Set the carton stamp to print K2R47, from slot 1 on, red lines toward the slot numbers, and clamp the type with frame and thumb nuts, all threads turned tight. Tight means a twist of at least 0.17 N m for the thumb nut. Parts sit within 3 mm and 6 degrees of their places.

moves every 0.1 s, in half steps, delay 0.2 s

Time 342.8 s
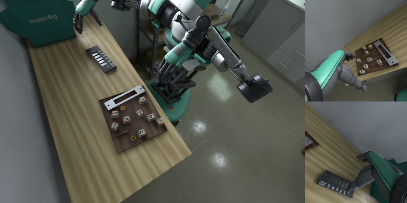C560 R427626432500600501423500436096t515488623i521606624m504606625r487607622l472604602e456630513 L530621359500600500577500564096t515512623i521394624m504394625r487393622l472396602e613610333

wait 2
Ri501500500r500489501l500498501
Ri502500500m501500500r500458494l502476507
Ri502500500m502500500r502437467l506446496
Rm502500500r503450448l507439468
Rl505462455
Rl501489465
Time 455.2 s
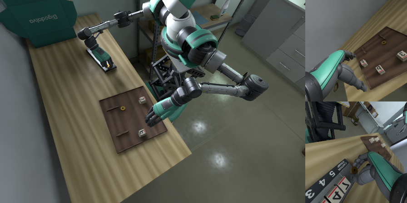C560 R441687422500600499589499455024t515527624i524566625m506566625r491540566l479539560e460652499 L522654319500600500591500540096t515512623i521394624m504394625r487393622l472396602e625624345

R501500502500600500500t502514496i499496499m500496498r500500497
R501500502500614500500t502515496i499494499m499494498r500500497l501500497
R503500500502618499500t502515496r500500497
R504500499502618499500t502515496i499492498m500494498r500500497l501500497
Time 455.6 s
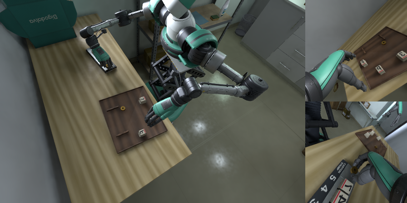C560 R441687422500600500567500426021t514529624i523566625m507565624r490540564l479539558e462653508 L522654319500600500591500540096t515512623i521394624m504394625r487393622l472396602e625624345

R504500499500614500500m500494498r500500497e528518549
R504502499498614501500t503516496r500500497l500500498
R503502498500616500500r500500497l500500498e517532492
R502502499500612500500t502510498i500496499m500496499r500500499l500500499
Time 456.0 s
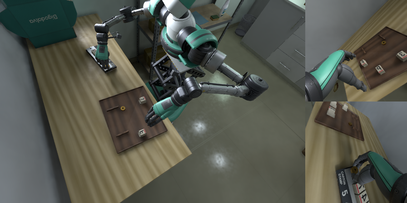C560 R441687422500600501487501401020t513530624i523565625m506564624r490540561l479539555e468656523 L522653319500600500591500540096t515512623i521394624m504394625r487393622l472396602e625624345

R500502497500598500500t500501500i500499500m500499500r500500501l500500501
R500502497501572502500t500499500i500501500m500501500
R502500499501538502500t501499500i500502500m500502500
Rt501499500i500503500m500502500
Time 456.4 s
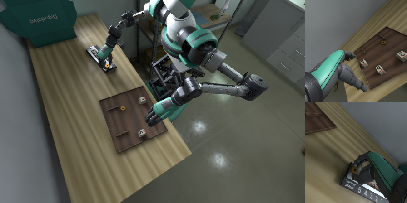C560 R441686422501600500420501440021t512529624i524565625m506564625r491539559l479539554e470663519 L523653319500600500591500540096t515512623i521394624m504394625r487393622l472396602e625624345

Rt501499500m500502500
R500500500i499500500
R499500498500488500500i500499500
R499500498500458500500t501498500i500500501r500500502l500500502
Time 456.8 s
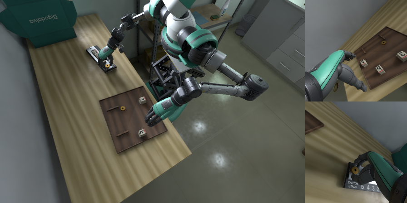C560 R442687422500600500411500454025t512527624i524568625m506567625r491540560l479539555e470664515 L522653319500600500591500540096t515512623i521394624m504394625r487393622l472396602e625624345

R498500501500428500500i500501500
R498498504500404500500t501499500
R500496503498390501500t501499500m500501501r500500502l500500502
R498496501497386500500
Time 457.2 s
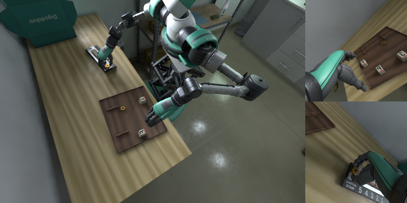C560 R442687422500600501428501431027t513525624i523568626m506568625r491539562l479539556e470662520 L522653319500600500591500540096t515512623i521394624m504394625r487393622l472396602e625624345

R497498500497386500500t501500500r499501503l500500502
R497496500497384500500t501500500r499500502
R499498498497382500500i501501500r500500502
R499498498497382500500r500500501l501500501
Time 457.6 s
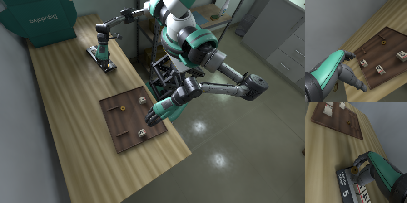C560 R441687422500600501503501400029t514524624i523568625m506569626r490540564l478539558e468657521 L522653319500600500591500540096t515512623i521394624m504394625r487393622l472396602e625624345

R500498500500386500500t500504500i500497500m500496500
R500498500500402500500t500505500m500495500
R502498499500436500500i500496500
R501500502500498500500i500499500m500499499
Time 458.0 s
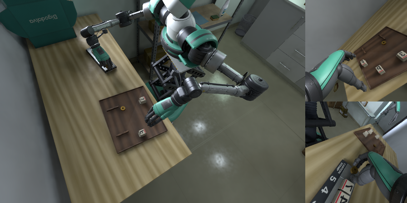C560 R441687422500600500579500438028t515525624i524569625m506568626r490540566l479539559e462654503 L522653319500600500591500540096t515512623i521394624m504394625r487393622l472396602e625624345

R501500502501556502500t501509497i500498499m500497498r500501498l500500499e506512553
R500500503503594500500t502515495i499495498m500494497r500500497l500500497
R501500502502612499500t502516495i499493498m500493497r500500497
R503498500499618498500m500492497r500500497l501500497
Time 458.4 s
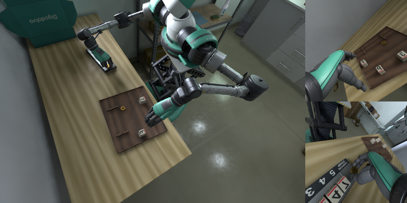C560 R441687422500600500583500444022t514528624i524566625m506564625r490540566l479539559e461653502 L522654319500600500591500540096t515512623i521394624m504394625r487393622l472396602e625624345

R503498500500618500500t502514496r500500497
R502500499500616500500m500493498r500500497l501501498
R503500498500614500500r500500497l500500498
R503500498498614501500
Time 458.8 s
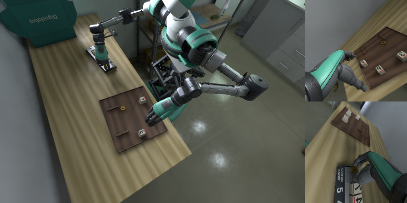C560 R441687422500600501512501401020t514530624i524565625m506564624r490540562l479539556e467656520 L522653319500600500591500540096t515512623i521394624m504394625r487393622l472396602e625624345

R503502498498610501500t502511497i499495499m500495498l500500499
R500500497500598500500t501504499i500499499m500498499r500500501
R500500497500576500500t500499500i500501500m500501500l500500501
R500500497501516502500i500502500
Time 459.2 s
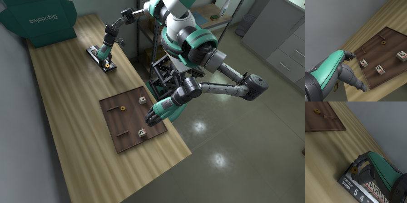C560 R441687422501600500435500424020t514529624i524565625m506564625r490540559l479540554e470659523 L522653319500600500591500540096t515512623i521394624m504394625r487393622l472396602e625624345

R502500499501454502500t501499500i500503500m500502500
R500500500500414500500t501499500i500502500m500502500
R500498500500396500500i500500501
R500498500498390501500i500499500m500501500
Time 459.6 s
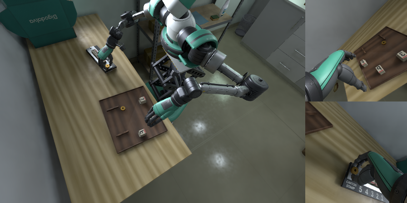C560 R441687422500600501424501435024t514527624i524567624m506565625r490540560l478540555e470661520 L522654319500600500591500540096t515512623i521394624m504394625r487393622l472396602e625624345

R498496501497388500500
R497498500497386500500
R497498500497384500500m500501500r500500501l501500501
R500498500498382501500
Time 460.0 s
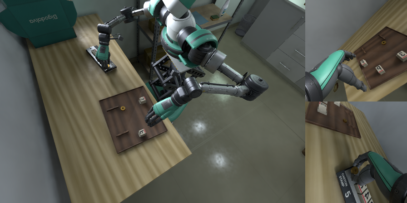C560 R441687422500600501495501400025t514526624i524566625m506567625r490540560l478540555e468656523 L523653319500600500591500540096t515512623i521394624m504394625r487393622l472396602e625624345

R502498499500382500500t501501501i500501501m500500501r500500506l500499505
R502498499500394500500t501504501i500498501m500496501
R500498500500416500500t501504500
R500500500501472502500i499500500m500499499r500501501
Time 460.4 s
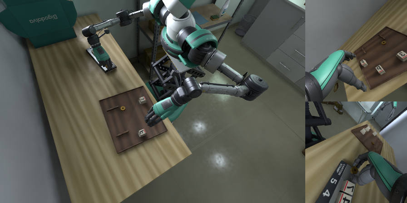C560 R441687422500600500573500432026t514526624i524567625m506568625r490540562l479539556e462654506 L522653319500600500591500540096t515512623i521394624m504394625r487393622l472396602e625624345

R500500500503536500500t500509497i499498499m500498498r500501498l501501498e503504533
R500500503502582499500t500515495i499495498m500496497r500500497
R502500503502606499500t501516495i499493498m500495498l501500497
R503500500500616500500t502516496i499492498m500494498r500500497l500500497
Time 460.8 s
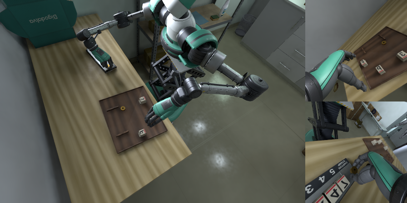C560 R441687422500600500586500449022t515528625i523566625m506565625r490540566l479539559e461652500 L522654319500600500591500540096t515512623i521394624m504394625r487393622l472396602e625624345

R503500500500618500500t503515496r500500497
R504500499500616500500r500500497l500500498
R503500498500614500500t504516495r500500497l501501498e528522536
R503502498500614500500
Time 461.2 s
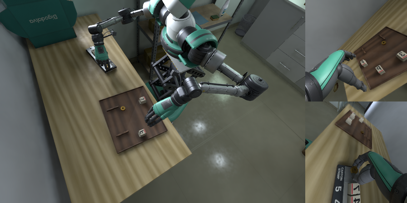C560 R441687422500600501521501402020t514530624i523565625m506564624r491540562l479539556e466655519 L522653319500600500591500540096t515512623i521394624m504394625r487393622l472396602e625624345

R503502498500616500500t504514496i499494498l500500498
R502502496500606500500t502506498i500497499m500498499l500499500
R502502496500590500500t500499500i500501500m500501500r500500501l500499501
R502500496501558502500
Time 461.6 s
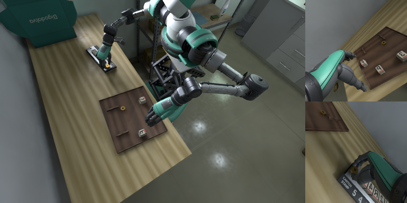C560 R441687422501600500440501420020t514530624i523565625m506564624r491540559l479540553e470660523 L522653319500600500591500540096t515512623i521394624m504394625r487393622l472396602e625624345

R502500499501524502500t501499500i500502500m500502500
R500500500501506502500t501499500i500503500m500502500
Ri500501500m500502500
Rt501499500
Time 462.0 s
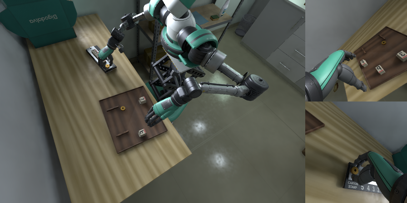C560 R441687422500600499411500454024t512527624i523566625m506565624r491540560l479539554e470664515 L522654319500600500591500540096t515512623i521394624m504394625r487393622l472396602e625624345

R500500500500478500500
R500500500500446500500t502500500
R501498502500416500500t501500500
R501498502500394500500
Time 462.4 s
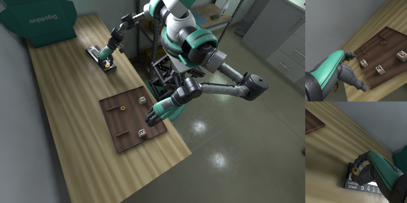C560 R441687422500600500414500449027t513525624i523567625m506567624r491540560l479539554e470664516 L522654319500600500591500540096t515512623i521394624m504394625r487393622l472396602e625624345

R498498501498386501500t500499500i500501500r500500502l500500501
R496498501497386500500m500501501r499500503l500500502
R497496500497386500500t501499500m500502501r499501503
R500496500497384500500i500501501r499501503l500500502
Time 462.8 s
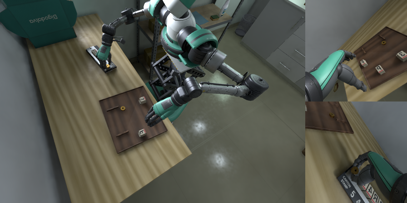C560 R442687422500600501470501405027t514525624i523567625m506567624r491540560l479539555e470658524 L522653319500600500591500540096t515512623i521394624m504394625r487393622l472396602e625624345

R500498500497382500500r500500502l500500502
R500500500500382500500r500500503l500500503
R499498498500392500500t500504500i500495500m500496500
R500498500500410500500
